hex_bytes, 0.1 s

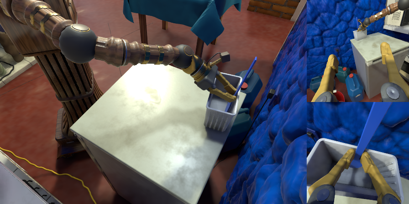R 236 517 439, 78 55 -30, -36 1 -93, 15. L -174 390 1001, 60 7 -80, -79 -14 -60, 100. Camera 623, -3 78 63, 100 4 0

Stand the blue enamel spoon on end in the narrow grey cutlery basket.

800800800800800800B2A800800800800800800000
